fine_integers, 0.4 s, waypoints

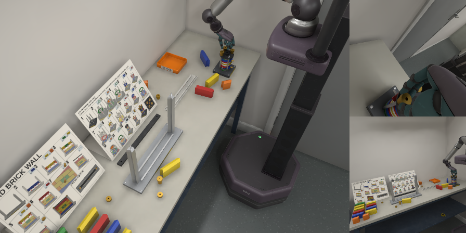R 433 -124 151, 0 -1 -100, -90 -45 0, 14, tips 15 33 124, 24 60 126, 5 63 125, -10 43 56, -22 42 51. Base. Camera -60 1315 1258, 33 -56 -76, -86 -51 0
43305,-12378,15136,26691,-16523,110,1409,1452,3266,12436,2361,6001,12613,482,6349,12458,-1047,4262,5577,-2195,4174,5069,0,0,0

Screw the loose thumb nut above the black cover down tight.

43101,-12428,15184,18637,-25330,37,6,1946,6515,10947,2027,4135,11878,508,5018,11877,-1069,4257,5584,-2115,4089,5138,2,11,3
